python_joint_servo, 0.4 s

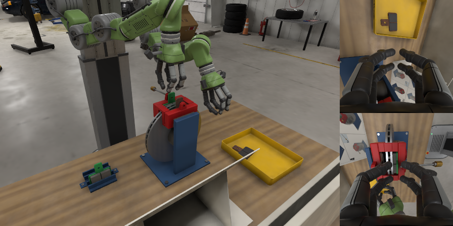R joints -18 41 55 18 118 151 -44, 624 -20 330, 0 0 -100, -100 0 0, 17, tips 18 -16 146, 18 18 147, -18 15 147, -18 -15 147. L joints -6 14 43 57 141 101 -20, 701 166 211, 50 8 -86, 86 9 51, 7, tips 18 13 146, 18 -10 144, -18 -11 145, -18 11 145. Torso joints 720. Base. Camera 1199 -417 640, -71 49 -51, 57 82 0
right.servo_j([-0.316, 0.719, 0.955, 0.314, 2.056, 2.627, -0.774])
right.gripper.move(0.017)
right.move_thumb(0.018, -0.016, 0.146)
right.move_index(0.018, 0.018, 0.147)
right.move_middle(-0.018, 0.015, 0.147)
right.move_ring(-0.018, -0.015, 0.147)
left.servo_j([-0.107, 0.238, 0.752, 0.993, 2.462, 1.760, -0.350])
left.gripper.move(0.007)
left.move_thumb(0.018, 0.013, 0.146)
left.move_index(0.018, -0.010, 0.144)
left.move_middle(-0.018, -0.011, 0.145)
left.move_ring(-0.018, 0.011, 0.145)
torso.move(0.720)
base.move(0.000, 0.000, 0.000)

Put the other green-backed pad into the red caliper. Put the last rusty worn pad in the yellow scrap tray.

right.servo_j([-0.154, 0.544, 1.143, 0.302, 2.049, 2.635, -0.941])
right.gripper.move(0.018)
right.move_index(0.018, 0.017, 0.147)
right.move_middle(-0.018, 0.017, 0.147)
right.move_ring(-0.018, -0.017, 0.147)
left.servo_j([-0.205, 0.440, 0.892, 0.749, 2.245, 2.214, -0.561])
left.gripper.move(0.016)
left.move_thumb(0.018, 0.015, 0.147)
left.move_index(0.018, -0.016, 0.146)
left.move_middle(-0.018, -0.016, 0.146)
left.move_ring(-0.018, 0.016, 0.146)
